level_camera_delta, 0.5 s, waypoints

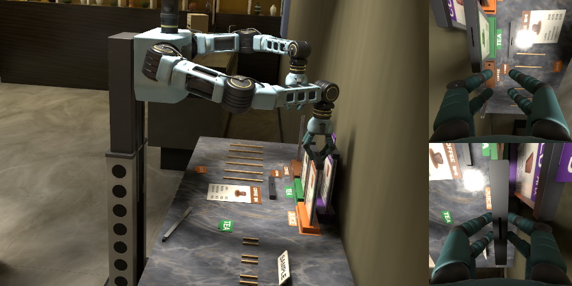R 375 531 1415, 0 100 0, 100 0 -9, 18, tips 19 -18 130, 19 17 131, -19 17 131, -19 -17 131. L 337 443 1713, 1 100 0, -100 1 8, 25, tips 19 21 131, 19 -21 131, -19 -21 131, -19 21 131. Base. Camera 782, 2 34 94, 100 -5 0

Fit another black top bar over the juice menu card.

R500500500500500500522t500490500i500511500m500510500r500489500 L500500500500500500501i500500500m500500500r500500500 B500500500
